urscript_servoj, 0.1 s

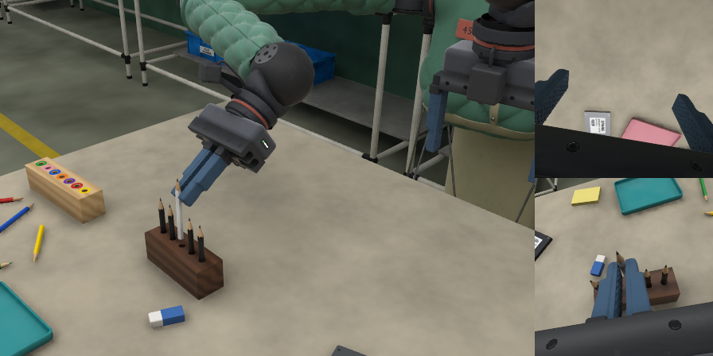R joints 95 27 -94 88 -140 72 80, 1022 -64 122, 81 -12 -57, -15 -99 -1, 6. L joints 108 43 -94 91 103 -97 48, 837 241 202, 0 0 -100, 0 100 0, 110. Torso joints 467. Camera 1471 432 512, -68 -55 -49, -63 78 0
servoj([1.6608, 0.4776, -1.6376, 1.5438, -2.4425, 1.2558, 1.3949]) # right
rq_move(241) # right
servoj([1.8873, 0.7539, -1.6476, 1.5934, 1.7966, -1.7009, 0.8445]) # left
rq_move(0) # left
set_torso([0.467])

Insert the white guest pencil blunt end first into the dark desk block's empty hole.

servoj([1.6578, 0.4782, -1.6397, 1.5456, -2.4453, 1.2560, 1.3957]) # right
rq_move(244) # right
